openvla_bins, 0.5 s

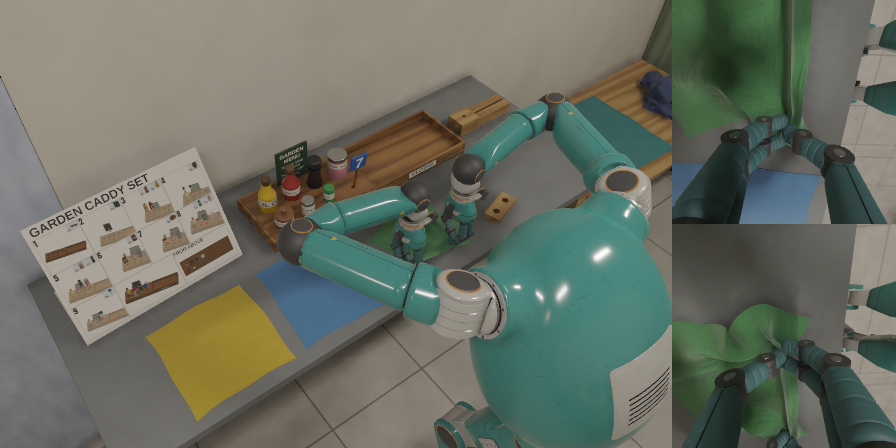R 303 31 1624, 0 67 74, 58 61 -55, 0, tips 0 -5 146, 12 5 147, -12 4 146. L 175 94 1567, 1 67 75, 57 61 -55, 0, tips 0 6 145, 12 -3 148, -12 -3 146. Base. Camera 2074, 0 -67 -74

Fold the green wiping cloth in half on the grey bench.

128 128 128 128 128 128 0 128 96 144 128 156 139 128 155 138 128 128 127 128 128 128 0 128 128 128 128 128 128 128 128 128 128 128 128
